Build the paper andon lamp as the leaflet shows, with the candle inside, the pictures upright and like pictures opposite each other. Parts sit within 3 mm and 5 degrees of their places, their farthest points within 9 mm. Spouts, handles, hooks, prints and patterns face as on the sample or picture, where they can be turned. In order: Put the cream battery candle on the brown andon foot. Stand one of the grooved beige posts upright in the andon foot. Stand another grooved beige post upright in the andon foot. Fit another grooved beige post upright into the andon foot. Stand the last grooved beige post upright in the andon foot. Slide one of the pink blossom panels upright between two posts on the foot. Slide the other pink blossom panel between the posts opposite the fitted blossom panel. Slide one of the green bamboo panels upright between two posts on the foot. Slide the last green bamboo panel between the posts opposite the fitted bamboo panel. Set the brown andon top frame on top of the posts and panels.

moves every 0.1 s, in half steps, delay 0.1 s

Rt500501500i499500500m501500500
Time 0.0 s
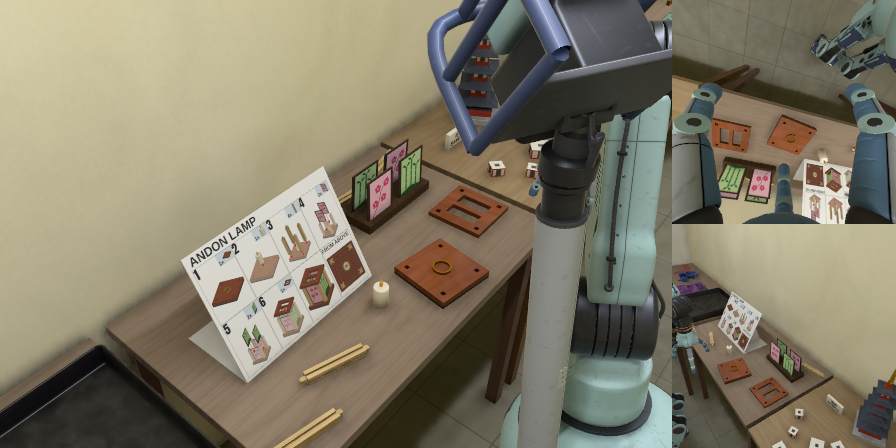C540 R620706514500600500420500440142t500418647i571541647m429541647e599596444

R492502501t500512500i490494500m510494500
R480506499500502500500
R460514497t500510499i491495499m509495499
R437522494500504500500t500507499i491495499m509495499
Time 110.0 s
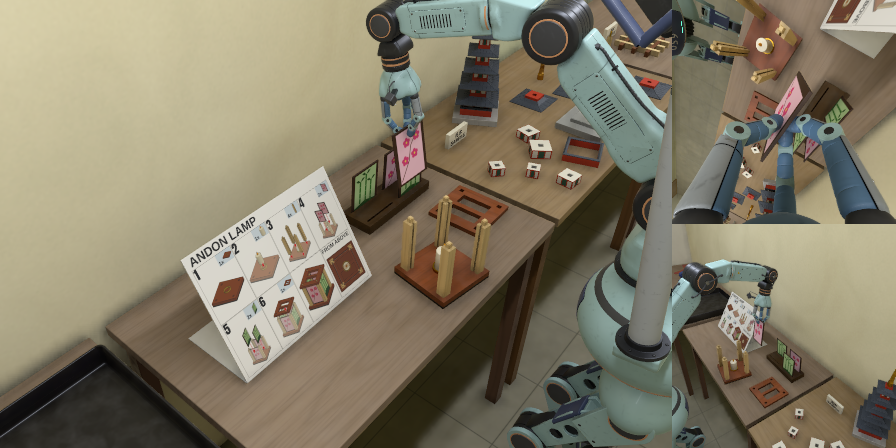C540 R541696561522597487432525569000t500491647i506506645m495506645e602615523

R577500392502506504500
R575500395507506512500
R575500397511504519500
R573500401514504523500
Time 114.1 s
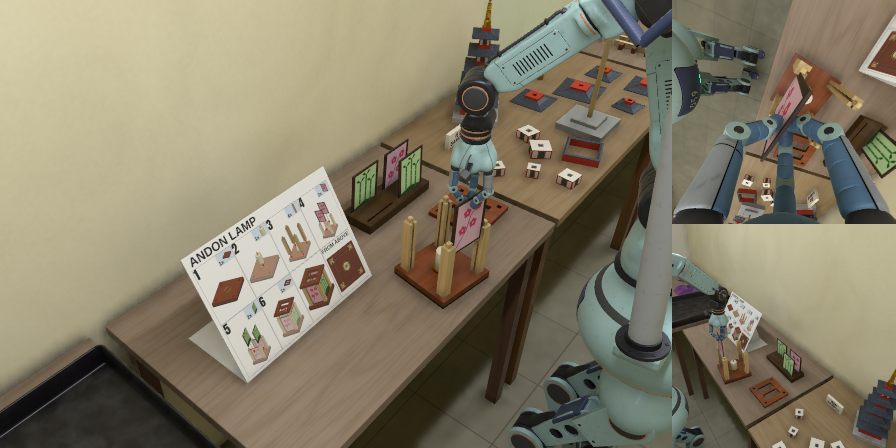C540 R569715522505600495435507576000t500491647i506505645m495505645e629596504

R502566500
R500564500
R500564500
R500562500
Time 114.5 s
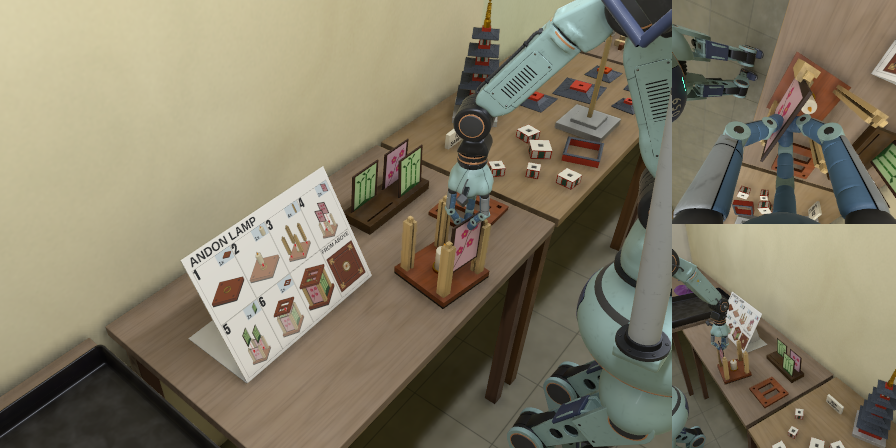C540 R569730522505600495435507576000t500491647i506505645m495505645e619600508

R500550500
R500534500
R500522500
R502514500
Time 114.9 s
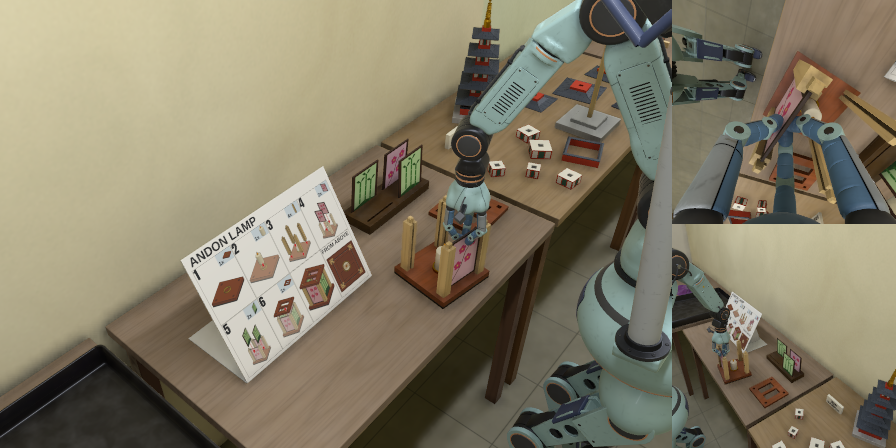C540 R569739522505600495435507575000t500491647i506505645m495505645e612604510

R500506500
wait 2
Rt500508496i492494495m508494495
Rt500499500i499500500m501500500
Rt500498500i502501500m498501500
Rt500496500i504502500m497502500
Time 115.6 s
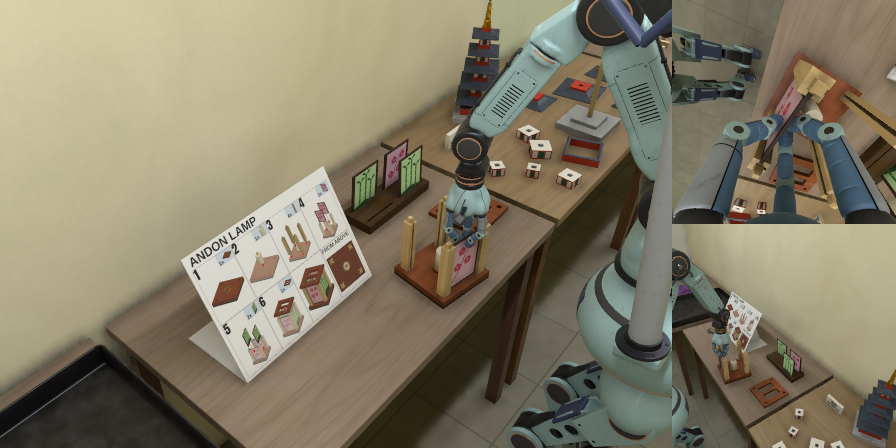C540 R569739522504600495435506575003t500489647i506506645m494506646e612604510

R500500500t500494499i504502500m495502500
Ri505501501m495501500
Rt500497500m495501501
R500496500t500495500i507503501m493503501
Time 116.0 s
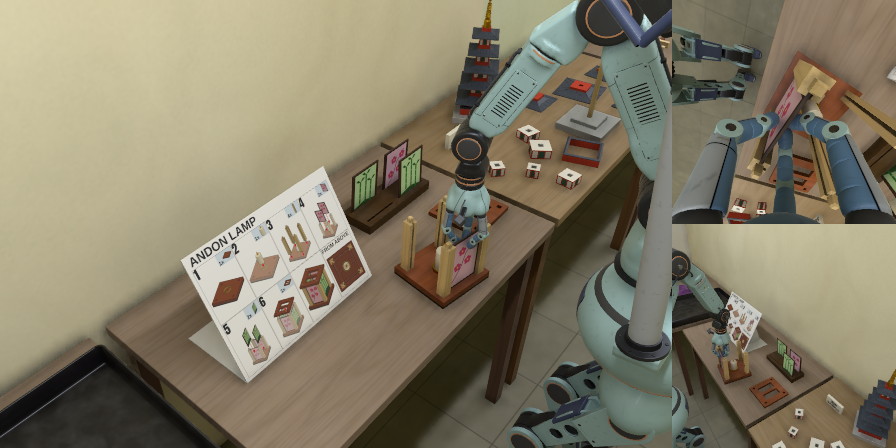C540 R569739522504600495435506575013t500484647i511508646m489508646e612604510

R500484500t500491500i510505501m490505501
R500468500
R500440500
R498414504
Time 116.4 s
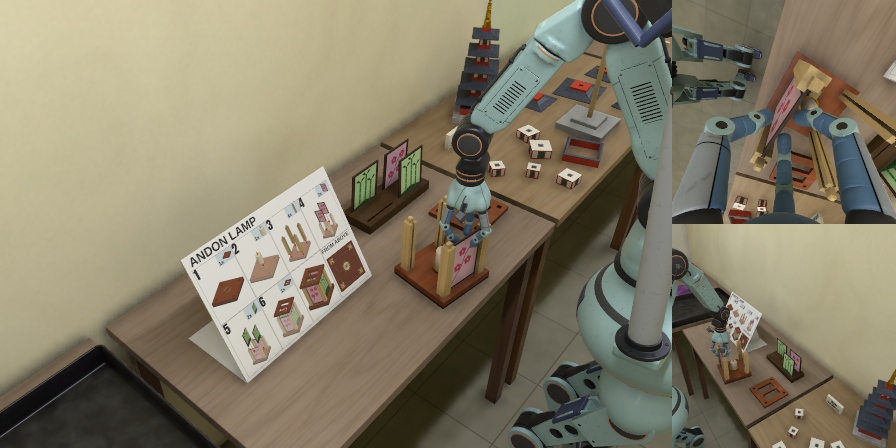C540 R569734522504600495435506576032t500475647i520512647m480512647e618601508

R490412529500498502500
R478424562502496502500
R468452592502494502500
R462476613502494502500
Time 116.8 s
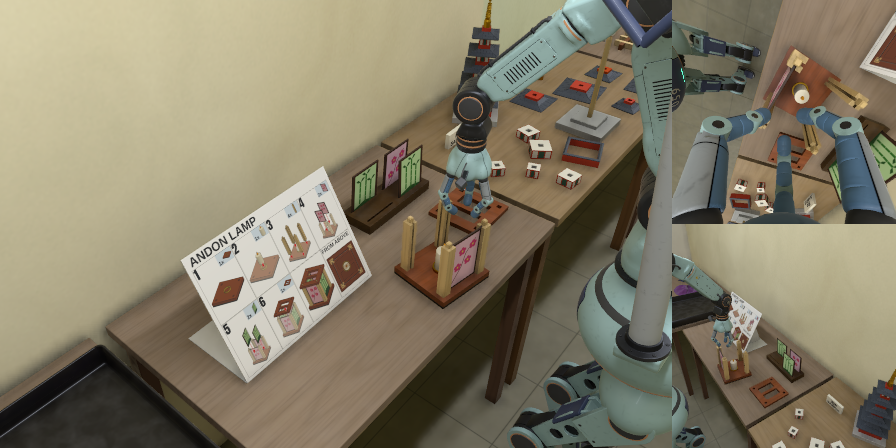C540 R566716531503600496433505574035t500474647i522513647m478513647e625598508

R458492621502496500500
R458498621504496502500
R460500619504494502500
R458502621504494502500
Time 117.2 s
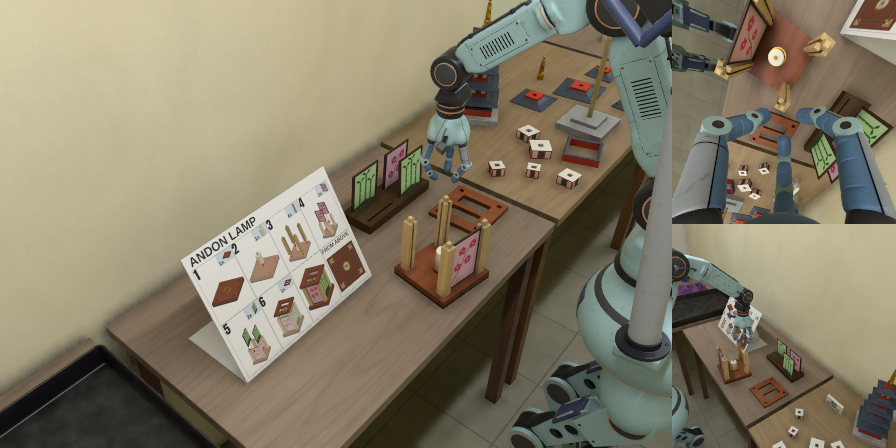C540 R557714557502600497430503572035t500474647i522513647m478513647e615606519

R458504619504496504500
R458502621504496504500
R458502619504496502500
R458504619504496502500
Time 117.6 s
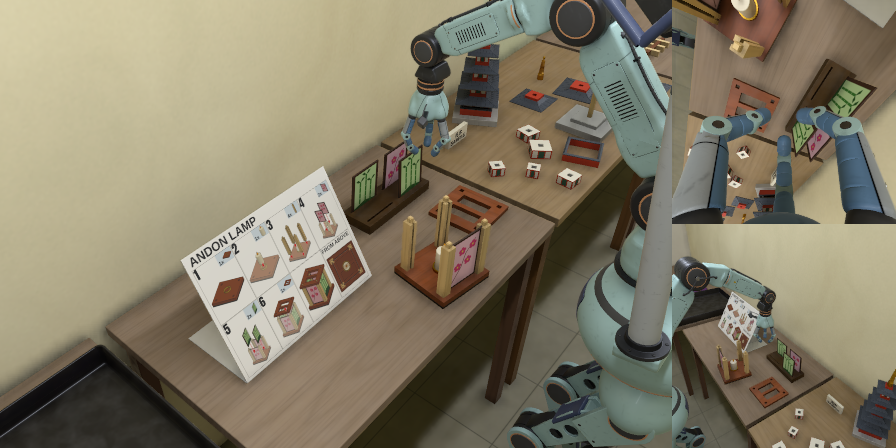C540 R548714584500600499428501569035t500474647i522513647m478513647e606618533

R458508619504494504500
R460516617504494504500
R463536609504496504500
R468556592504496502500
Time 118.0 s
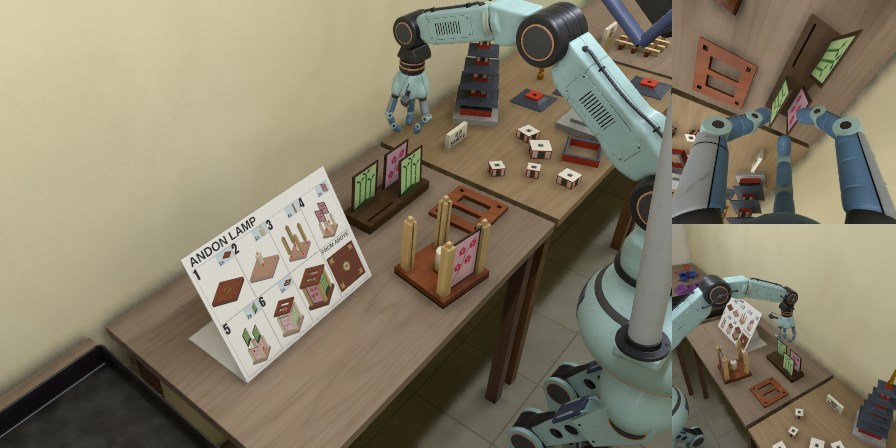C540 R540716610499600500425499566035t500474647i522513647m478513647e598640549

R480570554504496502500
R491572515
R498552498
R500530498
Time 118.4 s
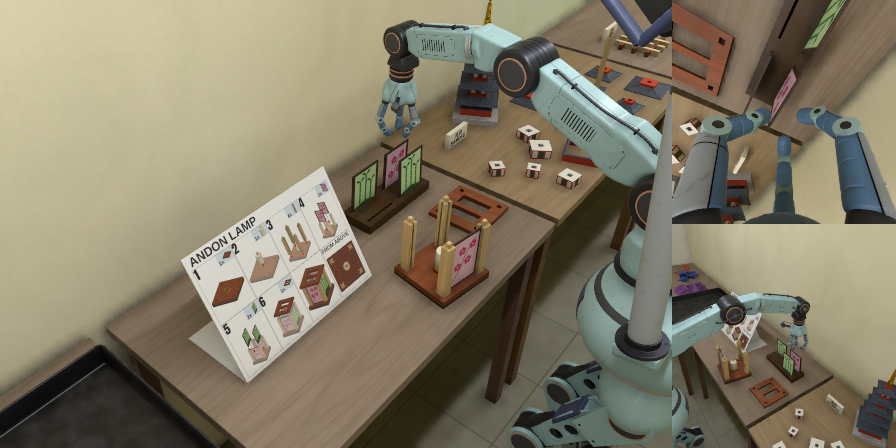C540 R536730619498600502424498565035t500474647i522513647m478513647e595653555

R500514500
hold
hold
hold
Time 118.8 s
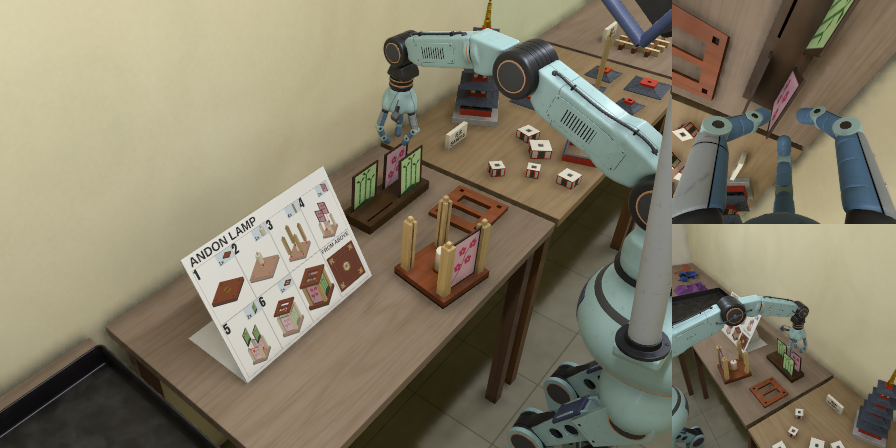C540 R536733619498600502424497565035t500474647i522513647m478513647e595653555

hold
R498510500t500505500i495497500m505497500
R496520500
R498534500t500505500i495497500m505497500
R500542500t500505500i495497500m505497500
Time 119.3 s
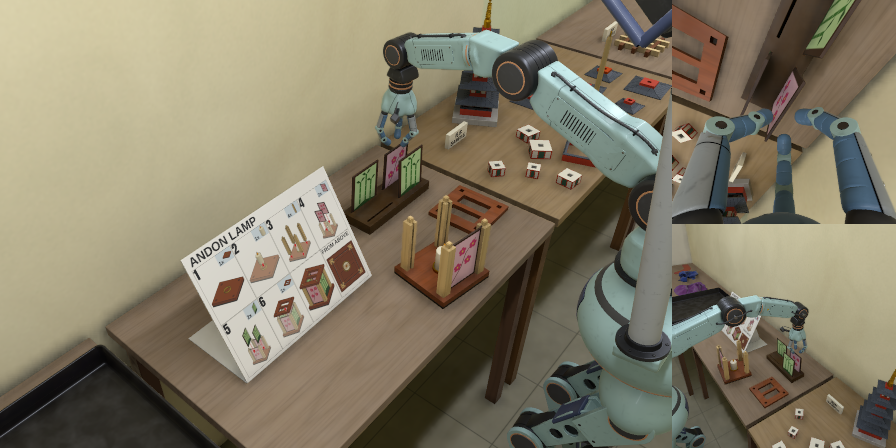C540 R536736619498600502424497565026t500479647i518511647m482511647e594655555

R500536500t500505500i495497500m505497500
R498522500t500505500i495497500m505497500
R500512500t500505500i495497499m505497499
Rt500505500i495497499m505497499
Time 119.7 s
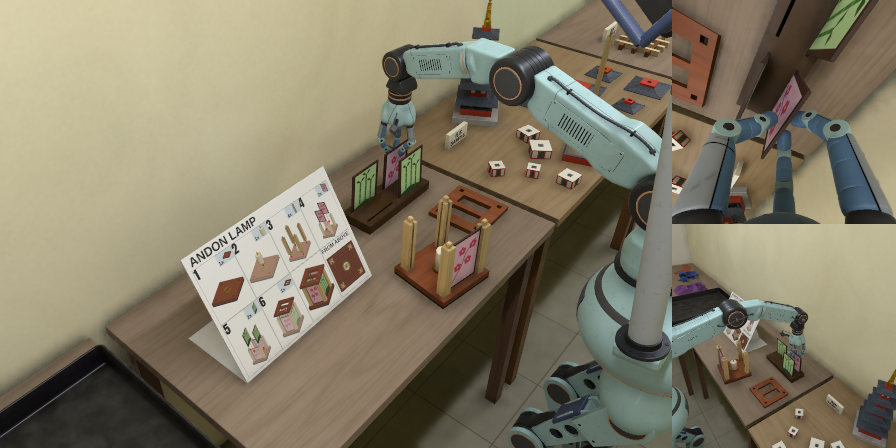C540 R536743619498600502424497565014t500485647i512507647m488508647e593658556

Rt500505500i495497500m505497500
Rt500505500m504497500
Rt500500499i501500500m504497500
Rt500502499i498498499m502498499
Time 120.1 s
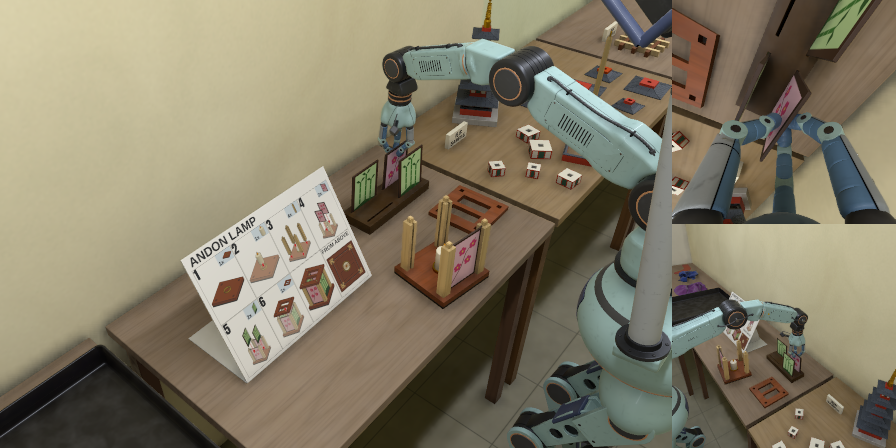C540 R536743619498600502424497565005t500489648i508506647m492505647e593658556

Rt500508496i491494495m508494495
Rt500515493i484490490m514491490
Rt500517491i482488487m518489487
Rm517489487
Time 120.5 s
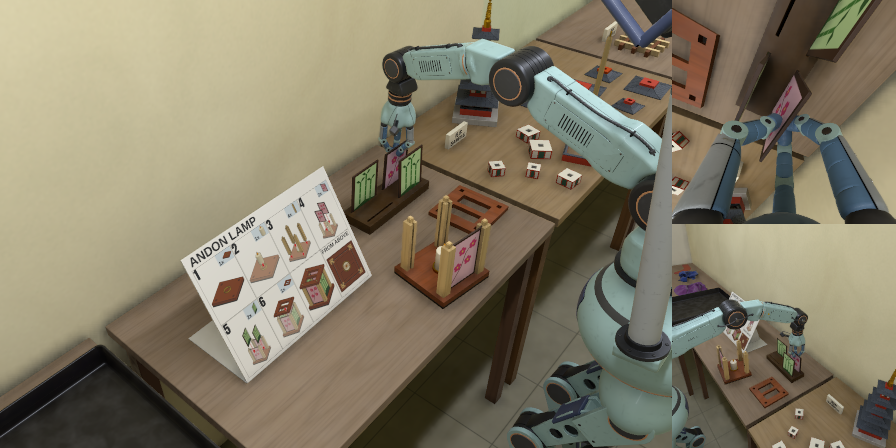C540 R536743619498600502424497565000t500490647i506504646m494504646e593658556

Ri483489487m518489487
hold
R500496500m517489487
R500486500
R500470500
R500444500500490500500
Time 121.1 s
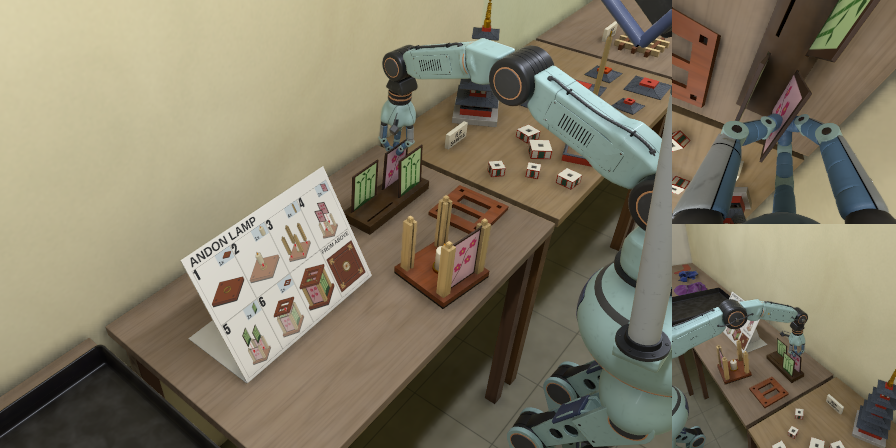C540 R536741619498600502424497565000t500490647i505504646m495504646e594656555

R500420498500478500500
R500398500502466500500
R502388498502456498500
R502382496500450498500
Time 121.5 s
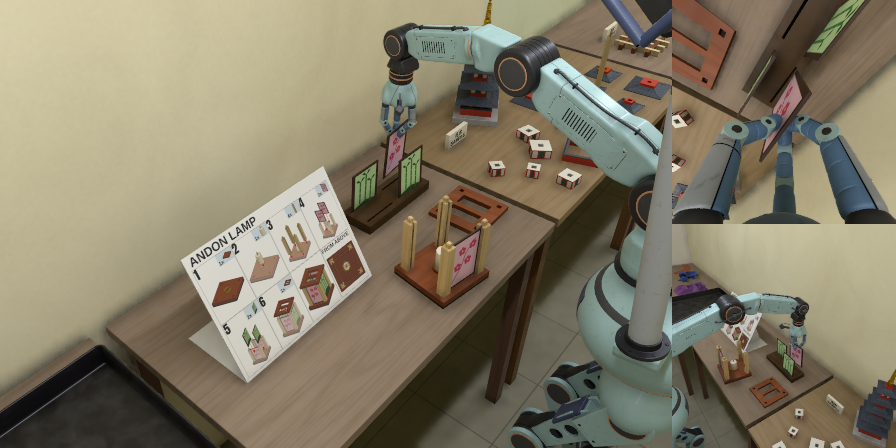C540 R536722619497600503412496548000t500490647i505504646m495504646e596649553

R503386492500448498500
R514394477500444498500
R523406456502440498500
R534424436502436498500
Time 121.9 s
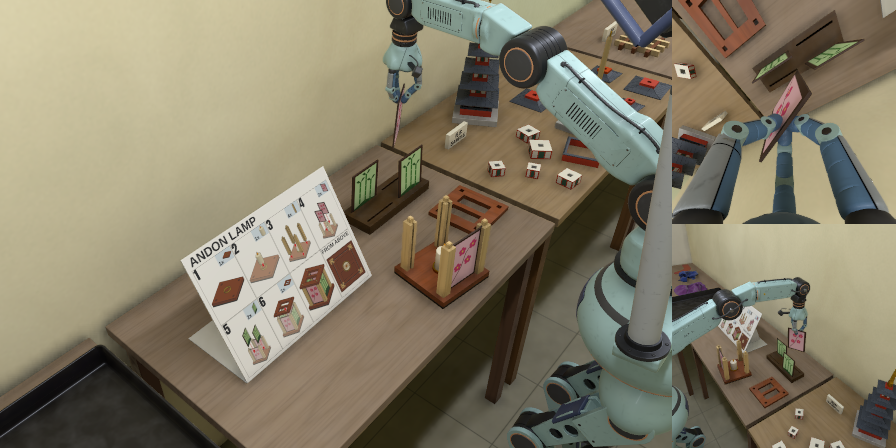C540 R538697615498600502400497509000t500490647i505504646m495504646e599637548

R543444421500436498500
R548464412500438498500
R553478402502438498500
R555490394502438496500
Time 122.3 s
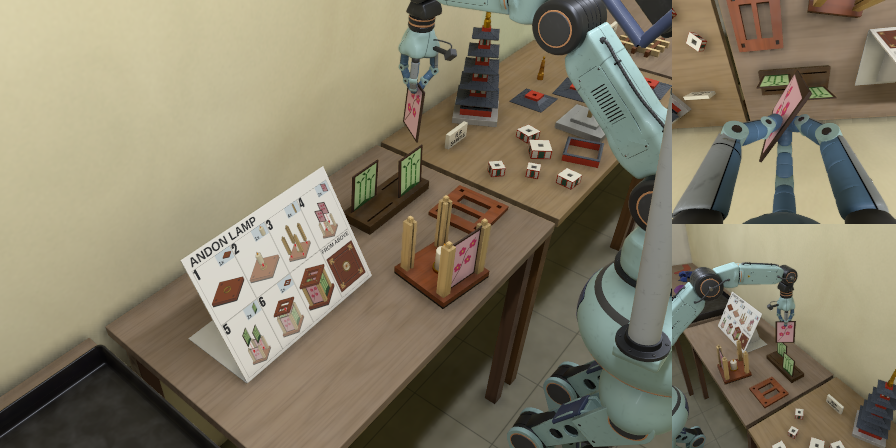C540 R547687597497600503408499461000t500490647i505504646m495504646e611613532

R553496394500438496500
R545500401498438496500
R538502405498438496500
R526502412500438498500
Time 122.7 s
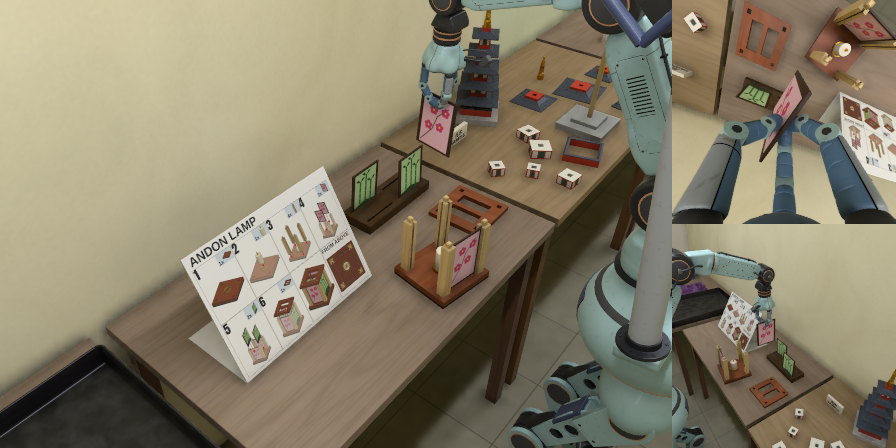C540 R558686575498600502436501423000t500490647i505504646m495504646e624601516

R515500421500438498500
R503500432500436496500
R494500440500436498500
R482500449500436498500
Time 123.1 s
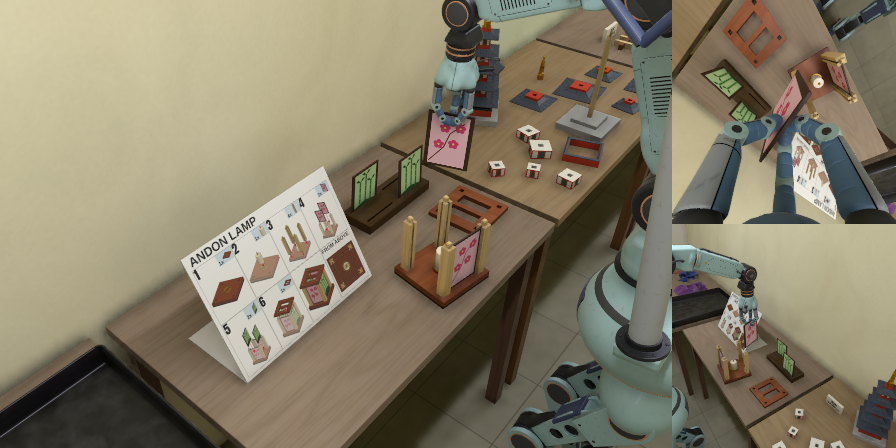C540 R561686558499600503480502402000t500490647i505504646m495504646e630597508

R475500454500436498500
R471504460498438498500
R469508462498436498500
R472516466500438500500
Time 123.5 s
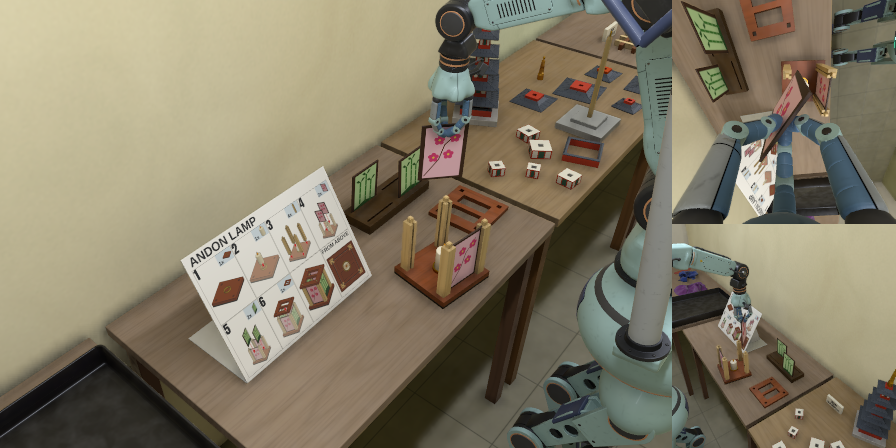C540 R555686548499600502528502404000t500490647i505504646m495504646e627597507

R474526470500442500500
R485544483500456500500
R494554494500472500500
R500544500500484500500
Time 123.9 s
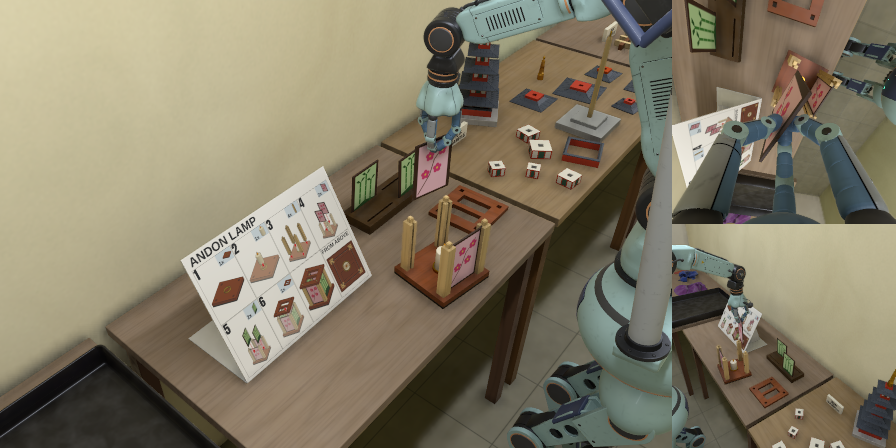C540 R551694543499600501562502422000t500490647i505504646m495504646e623599508

R500526500
R502512500
hold
hold
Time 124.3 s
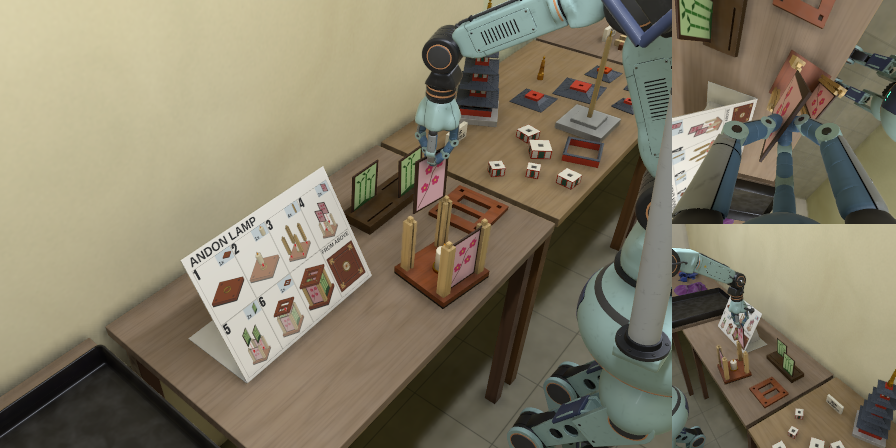C540 R551699543499600501566502425000t500490647i505504646m495504646e622599508

hold
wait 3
R500506502
R498514506
R498518504
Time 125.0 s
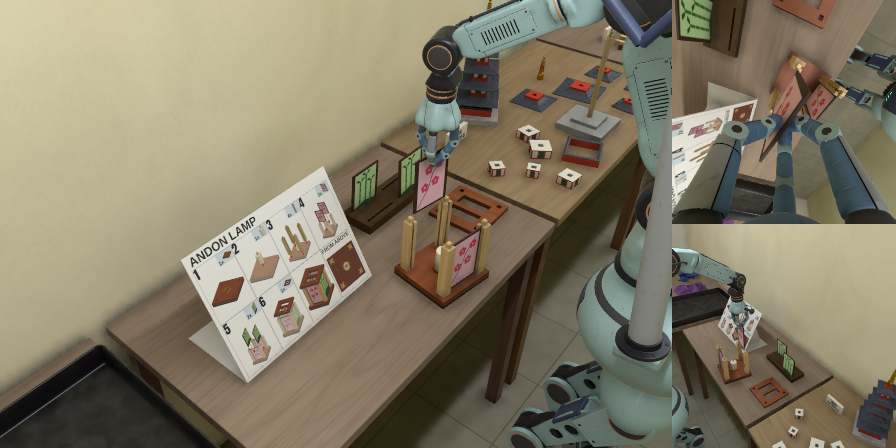C540 R551700543499600501566502425000t500490647i505504646m495504646e622600509

R500520502
R500520500
R500516500
R500508500
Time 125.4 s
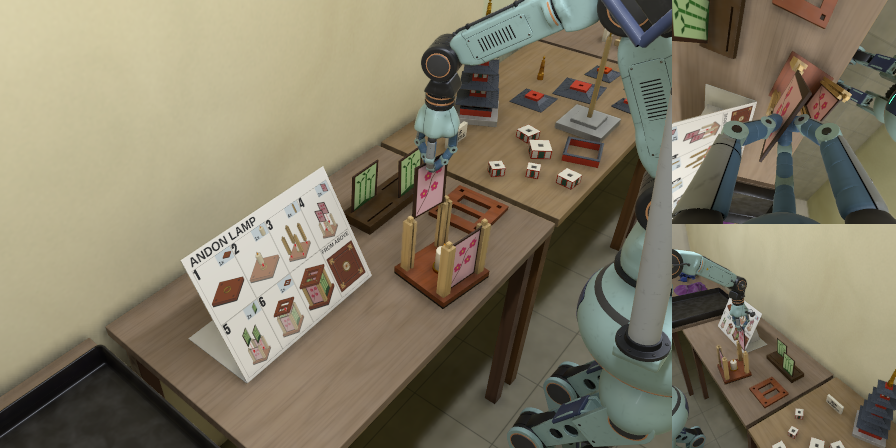C540 R551705544499600501566502425000t500490647i505504646m495504646e620600510

hold
hold
R500508498
R502518498
R502534498502500502500
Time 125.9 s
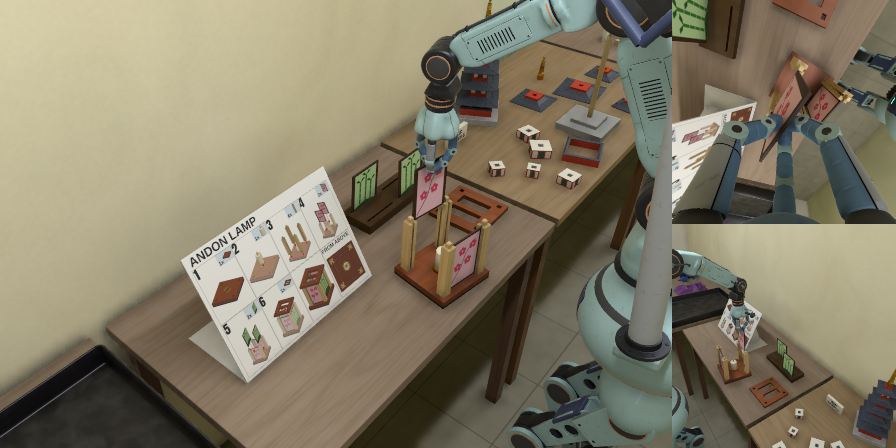C540 R551706543499600501566502425000t500490647i505504646m495504646e619601510

R502548498
R502558498502500502500
R500564498
R500566500
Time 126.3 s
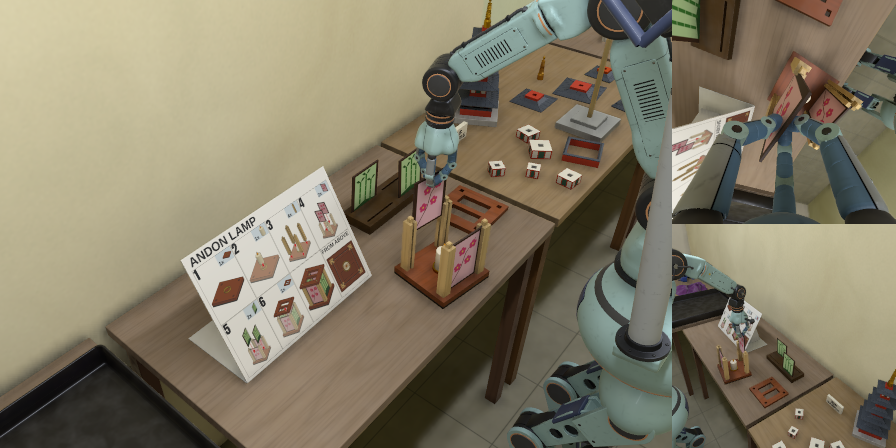C540 R551717543498600503566503425000t500490647i505504646m495504646e615603512

R500568500
R500566500
R500560500
R500548500
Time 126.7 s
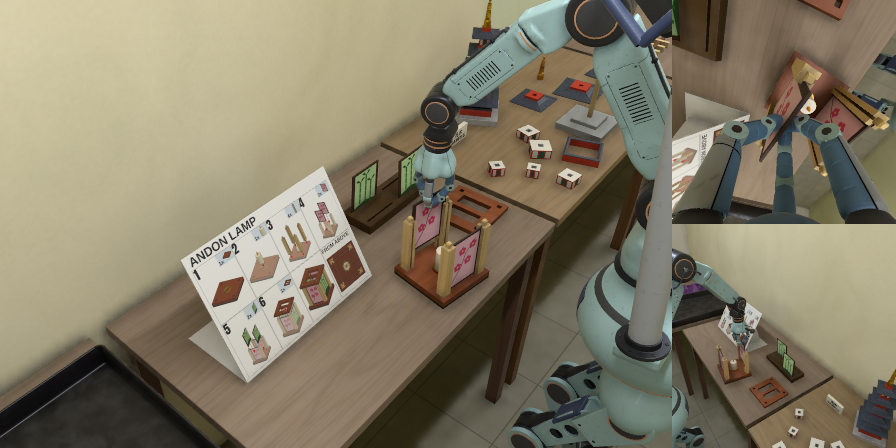C540 R551732543498600503566503425000t500490647i505504646m495504646e607609516

R500534500
R500524500
R500514500
R500506500
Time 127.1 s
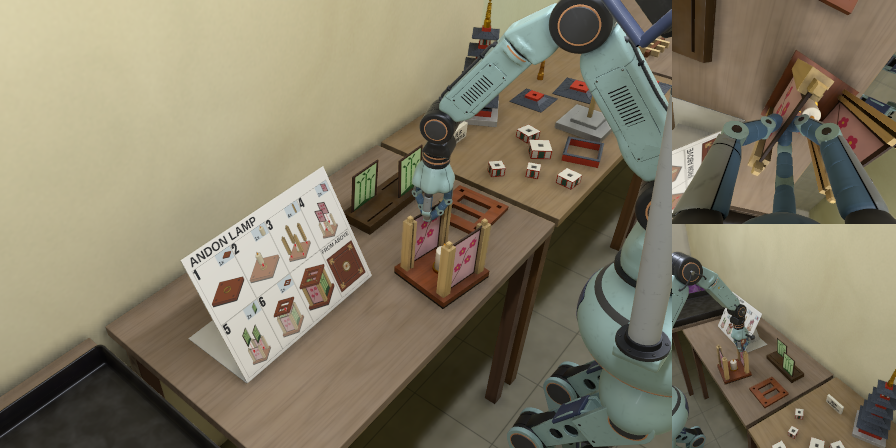C540 R551739543498600503566503425000t500490647i505504646m495504646e604611517

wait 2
Rt500508496i491494494m509494494
Rt500501500i499500500m501500500
R500498500t500498500i502501500m498501500
Rt500496500i503502500m497502500
Rt500494499i506502499m494503499
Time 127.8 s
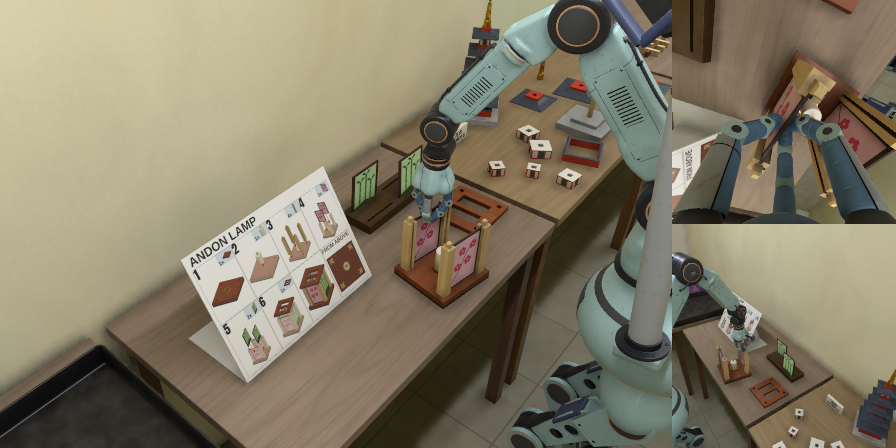C540 R551739543498600503566504425005t500488647i507506646m493506647e604611517

Ri506502500m494502500
Rt500498500
R500498500t500496500i507503501m493503501
R500486500t500492500i509505500m491505500
